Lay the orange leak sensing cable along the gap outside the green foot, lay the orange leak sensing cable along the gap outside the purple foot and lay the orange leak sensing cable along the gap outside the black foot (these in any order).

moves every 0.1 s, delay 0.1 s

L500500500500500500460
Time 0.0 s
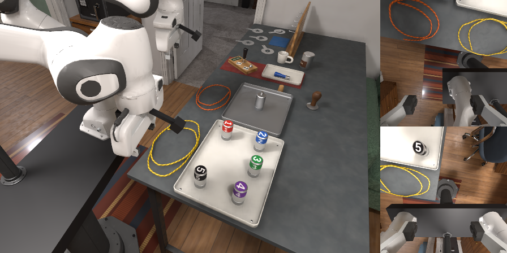C543 R473612361500600500471500404080e374532300 L486608474500600500471500404080e367545461

R498500494 L504503499500500500460
R495500485 L511508498500501500460
R492500472 L519514497
R489500462 L525520497500501500500
R487500455 L528526496500502499460
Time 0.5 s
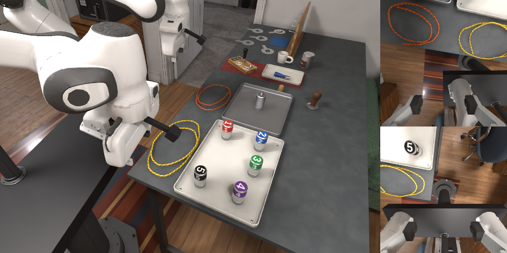C543 R470612350500600500471500404080e366531296 L494614473499600500470500405041e376539462

R486500452 L529530496500502499477
R485499451 L528532496500502499500
R485499450 L527534496500502499500
R485500450 L524536496500502499500
R485500451 L522537497500502499500
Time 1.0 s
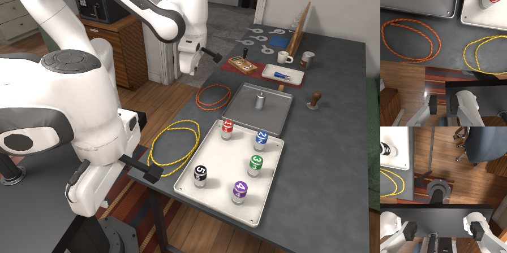C543 R462612323500600501471501404080e350532288 L509632471499600500466500406018e400532464

R485500451 L519538498500502499500
R485499451e476506488 L517539498
R486500453 L514538498500501499500
R487500457 L511536498500502499500
R489500466 L508530499
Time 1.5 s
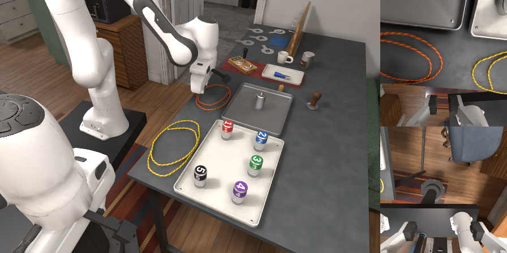C543 R454612297500600501471501404080e337535282 L517653470499600500463499407018e424531465

R493499474 L505522499500501499500
R496499484 L503512500
L501505501
R500500500
hold
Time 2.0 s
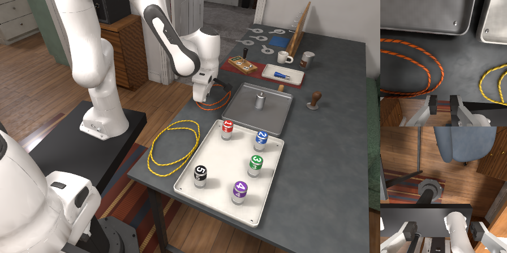C543 R452612290500600500471500404080e334536282 L519659470500600500462500407018e430532465

R500500500
L500510500
L500525502500501500500
L500532502
L499529501500501500500
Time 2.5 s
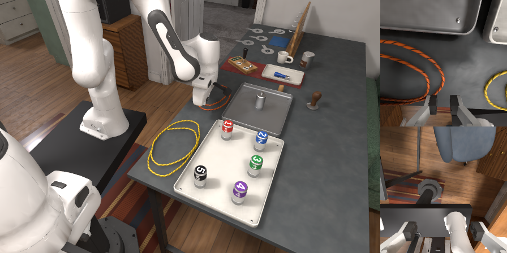C543 R452612290500600500471500404080e334536282 L519668470499600500461499408018e438535465

L500522500
L500517500
L500509500
hold
hold
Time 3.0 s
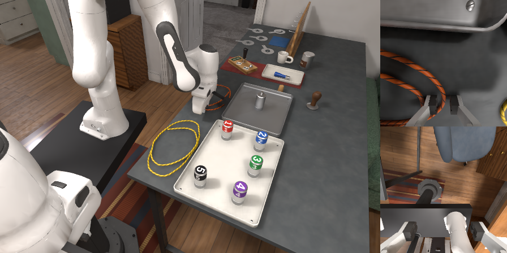C543 R452612290500600500471500404080e334536282 L519675470500600500461500408018e445537465

L500500500500500500482
hold
hold
hold
hold
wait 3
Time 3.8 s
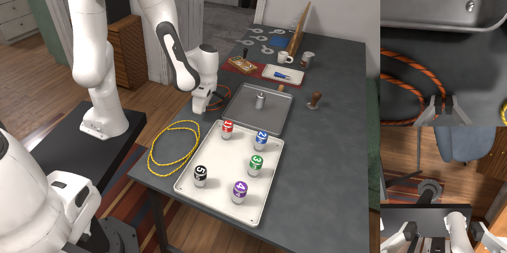C543 R452612290500600500471500404080e334536282 L519675470500600500461500408005e445537465

L500490500
L500478500
L500466500
L500460500500501500500
L500454500
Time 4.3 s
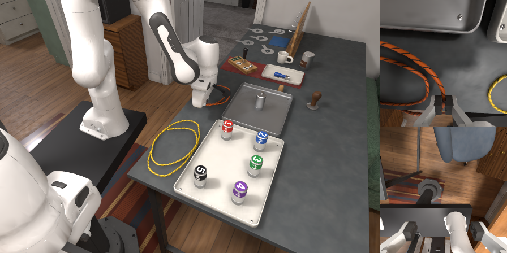C543 R452612290500600500471500404080e334536282 L519662470500600500460500408005e433533465

L500451500
L501448499500501501500
L501447499
L501445499
L501445499500501500500
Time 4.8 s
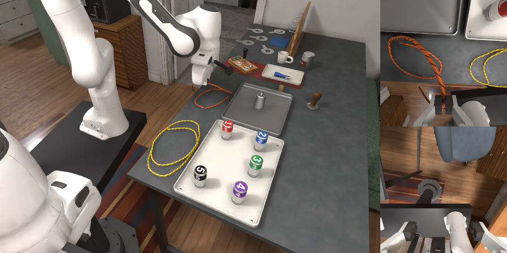C543 R452612290500600500471500404080e334536282 L519637470500600500459500409005e415531465

L502445499
L502446499
L502446498500501501500
L502445496
L502445495
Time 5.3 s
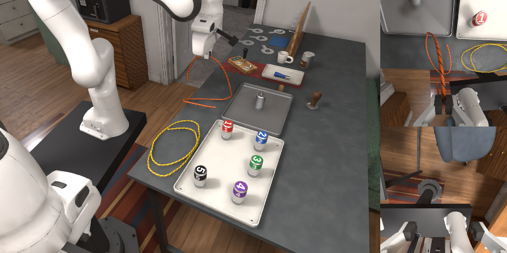C543 R452612290500600500471500404080e334536282 L519604469501600500458500409005e401532465

L503446494e498500496
L504450492500501501500
L505454490
L506459488500501501500
L508462485500501500500
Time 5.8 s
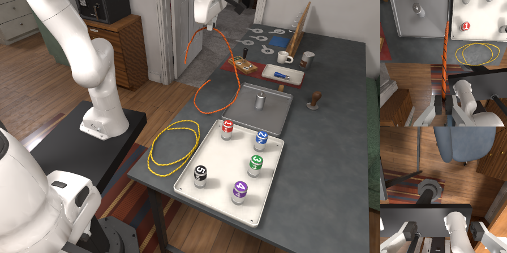C543 R452611290500600500471500404080e334536282 L521578465500600500457500410005e401532464

L510465480500501500500
L511468477
L512474473500501501500
L513480471
L515487467
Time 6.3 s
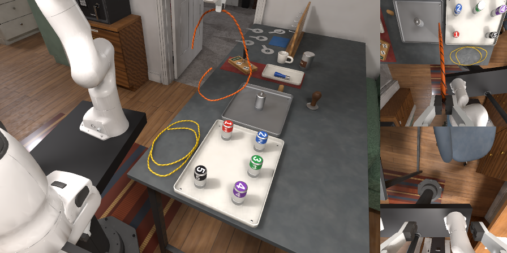C543 R452611290500600500471500404080e334536282 L527561452500600500456500410005e411531463

L517492462
L519495458
L520496456
L520497456
L519499459
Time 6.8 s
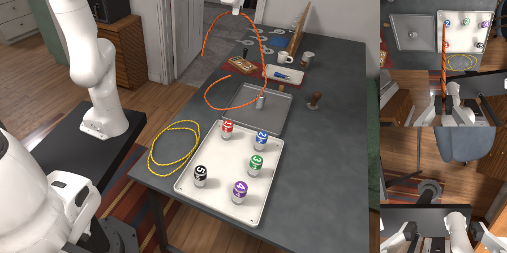C543 R452612290500600500471500404080e334536282 L537558429500600500456500410005e426532459

L516503463
L514508466
L514515468
L513520471
L511524478
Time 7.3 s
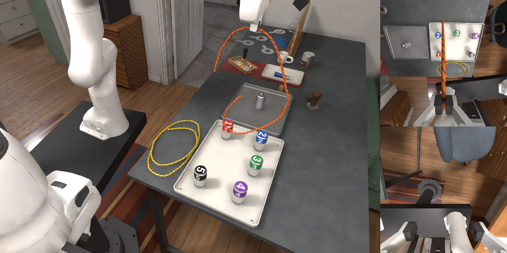C543 R452612290500600500471500404080e334536282 L546564410499600500456500410005e438535455

L507525483
L504528489
L502532494
L502534498
L501533499
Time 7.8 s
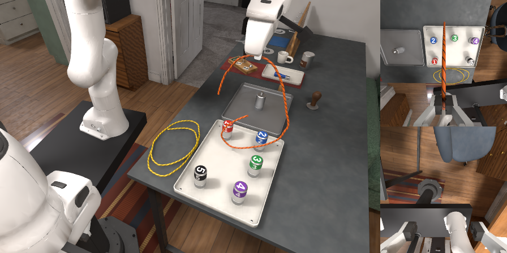C543 R452612290500600500471500404080e334536282 L548581404499600500456500410005e440536454

L500528499
L499522500
L499512501
hold
L500499500
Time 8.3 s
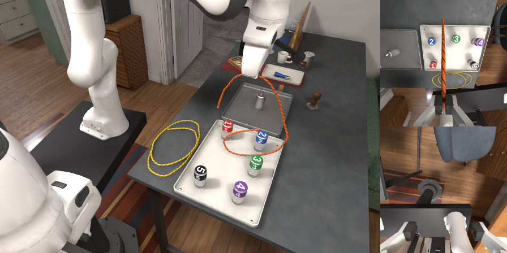C543 R452612290500600500471500404080e334536282 L548590404500600500456500410005e439536454

hold
hold
hold
hold
hold
L497509491
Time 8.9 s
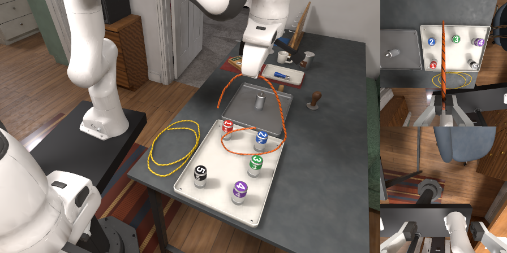C543 R452612290500600500471500404080e334536282 L548590404500600500456500410005e439535454

L492518481
L488525472
L486526469
L483530464
L481531461
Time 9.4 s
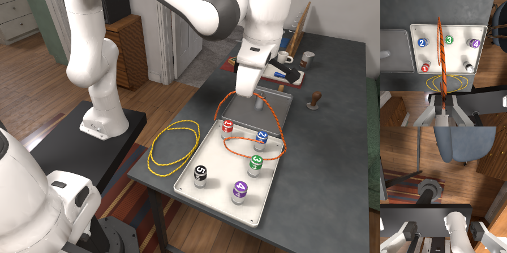C543 R452612290500600500471500404080e334536282 L544600394500600500456500410005e439536452

L480531460
L479530460
L478530459
L478530460
L479530460
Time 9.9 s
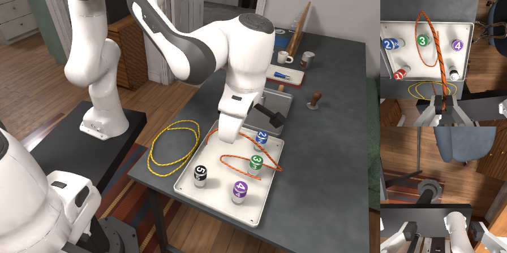C543 R452612290500600500471500404080e334536282 L531619369500600500456500410005e444539445

L479530460
L479531460
L480531462
L480533463500501499500
L480534465500502499500
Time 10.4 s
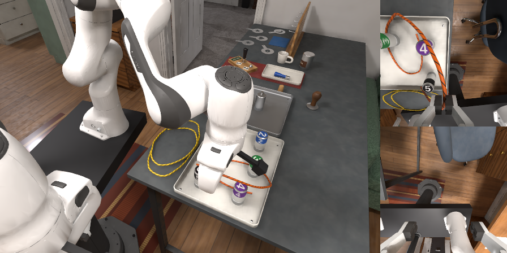C543 R452612290500600500471500404080e334536282 L520636348500600500456500410005e450546435

L481533471499503500500
L483528481499504500500
L482521495500507499500
L477515505501510499500e497495505
L473509512501514499500
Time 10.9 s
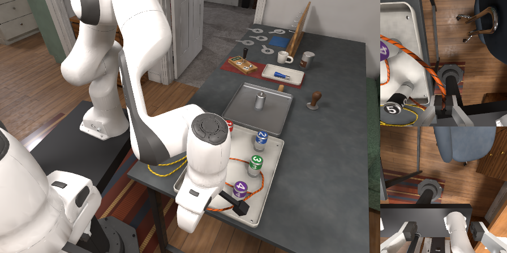C543 R452612290500600500471500404080e334536282 L509651337501600501448501415005e453549430

L471506516502517499500
L471502519502517498500
L475501523502516498500
L482500527503516498500
L486500529503517498500
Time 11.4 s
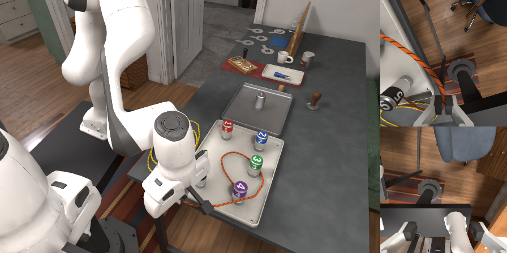C543 R452612290500600500471500404080e334536282 L495654346505600503426505433005e445543435

L489500530503517497500
L493500529503516495500
L497501526504513494500
L501503522504510494500
L506510516503505494500
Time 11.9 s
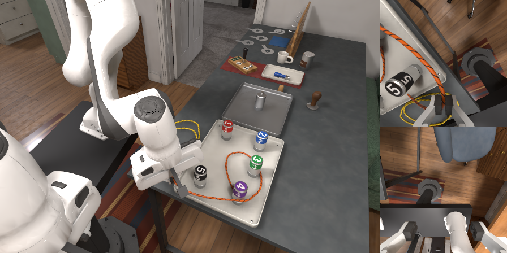C543 R452612290500600500471500404080e334536282 L490654362514599506410516459005e435536443

L510517509503500493500
L512523505503498494500
L513523502502497494500
L512520502502497495500
L510515501501497496500
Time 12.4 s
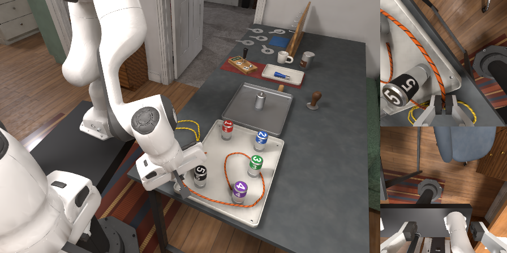C543 R452612290500600500471500404080e334536282 L496663367526596512412528462005e440539440

L510510500501496497500
L509508499501495497500
L506504499
hold
hold
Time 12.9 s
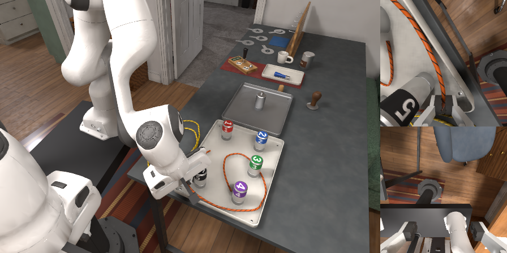C543 R452612290500600500471500404080e334536282 L501669367530594516417534457005e446543436

hold
L500500500500500500510
hold
hold
hold
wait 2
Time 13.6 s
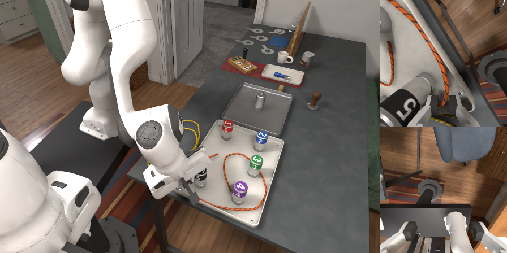C543 R452612290500600500471500404080e334536282 L501669367530594515417534457015e446543436

L500499500
L498491499
L496480498500500500509
L495466497
L494458497500500500524
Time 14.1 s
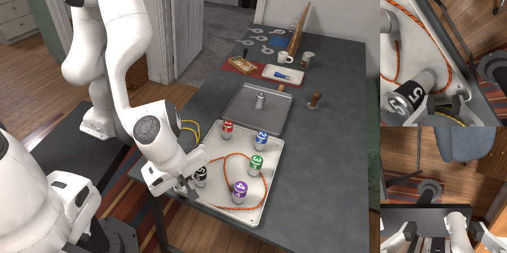C543 R452612290500600500471500404080e334536282 L499660366530594515416534457024e440539439

L493453497
L492453496501499500500
L494460496
L495471497
L498485499
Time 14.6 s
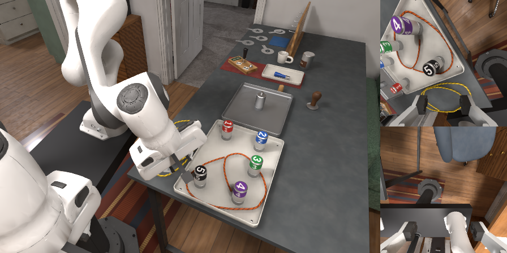C543 R452612290500600500471500404080e334536282 L496638364531594516417534456048e426534446

L499495500
hold
hold
hold
hold
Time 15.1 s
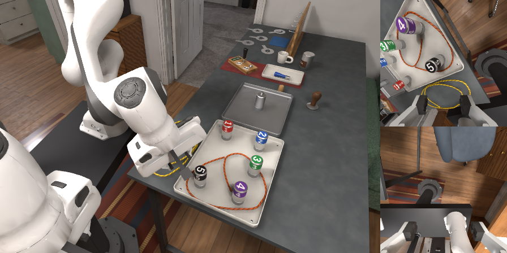C543 R452612290500600500471500404080e334536282 L495637364530594516417534456048e425533447

hold
hold
hold
hold
hold
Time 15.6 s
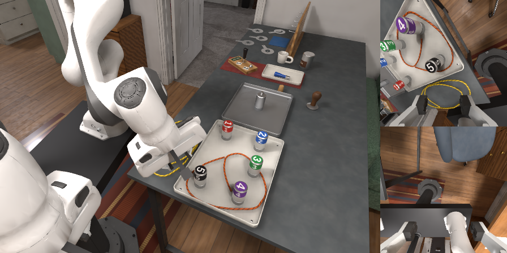C543 R452612290500600500471500404080e334536282 L495637365530594516417534456048e425533447

done
